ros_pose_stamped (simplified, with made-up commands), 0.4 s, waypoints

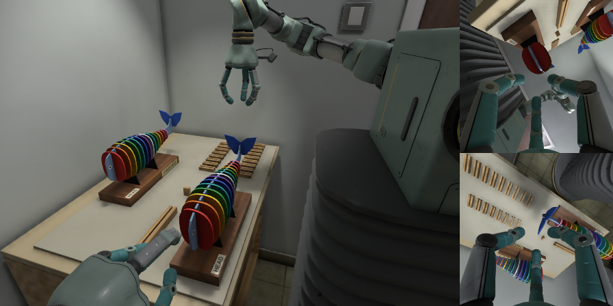R 429 -268 299, 0 0 -100, 0 100 0, 44, tips 0 -30 147, 26 15 146, -26 15 146. L 416 225 187, -1 -93 -36, 100 -1 -1, 44, tips 0 30 147, 26 -15 147, -26 -15 146. Base. Camera 252 441 472, 25 -86 -43, -96 -29 1
right_pose: {position: {x: 0.4287, y: -0.2679, z: 0.2987}, orientation: {x: 0.000, y: 1.000, z: 0.000, w: 0.000}}
right_gripper: {position: 0.0439}
right_thumb: {thumb_x: 0.0000, thumb_y: -0.0303, thumb_z: 0.1468}
right_index: {index_x: 0.0261, index_y: 0.0148, index_z: 0.1464}
right_middle: {middle_x: -0.0258, middle_y: 0.0146, middle_z: 0.1462}
left_pose: {position: {x: 0.4159, y: 0.2254, z: 0.1867}, orientation: {x: 0.586, y: 0.581, z: -0.403, w: 0.395}}
left_gripper: {position: 0.0439}
left_thumb: {thumb_x: 0.0000, thumb_y: 0.0299, thumb_z: 0.1465}
left_index: {index_x: 0.0259, index_y: -0.0151, index_z: 0.1466}
left_middle: {middle_x: -0.0260, middle_y: -0.0149, middle_z: 0.1465}
base: {forward: 0.0000, left: 0.0000, turn_left: 0.000}

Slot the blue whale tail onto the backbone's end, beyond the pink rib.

finished: true
